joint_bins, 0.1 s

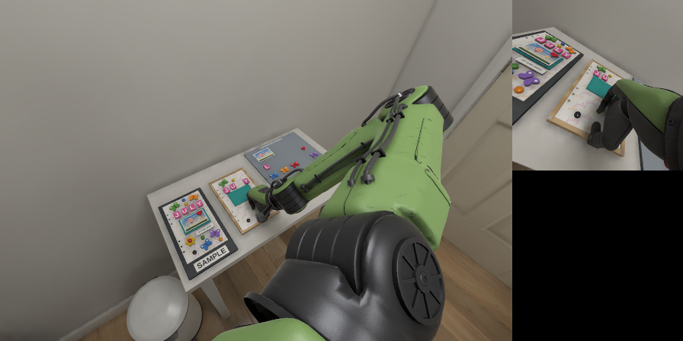R joints -54 90 131 -49 109, 330 -350 3, 2 8 -100, 94 -34 -1, 12, tips 18 28 106, 18 66 107, 6 44 74, -10 40 66. Torso joints 677. Base. Head -51 48. Camera 99 -61 622, 42 -52 -75, -78 -63 0

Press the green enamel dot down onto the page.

127 131 129 127 130 33 128 128 128 128 128 128 128 128 128 128 128 128 128 128 128 128 128 128
